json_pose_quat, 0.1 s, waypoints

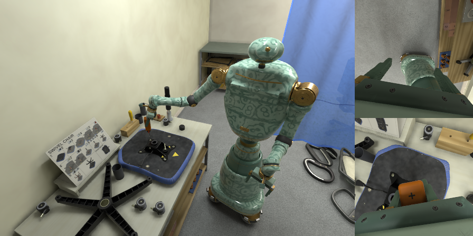R 390 -663 880, 31 -28 -91, -69 -73 -1, 42. L 364 197 778, -1 -16 -99, -8 -98 16, 110. Base. Camera 1148 309 1745, -62 -54 -57, -63 78 -5
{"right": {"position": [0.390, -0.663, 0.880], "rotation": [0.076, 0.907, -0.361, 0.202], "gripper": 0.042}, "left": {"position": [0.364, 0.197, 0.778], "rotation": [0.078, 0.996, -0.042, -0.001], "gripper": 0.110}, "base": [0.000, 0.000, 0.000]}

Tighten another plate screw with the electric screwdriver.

{"right": {"position": [0.391, -0.664, 0.882], "rotation": [0.078, 0.911, -0.350, 0.204], "gripper": 0.032}, "left": {"position": [0.365, 0.196, 0.778], "rotation": [0.072, 0.997, -0.039, 0.002]}}
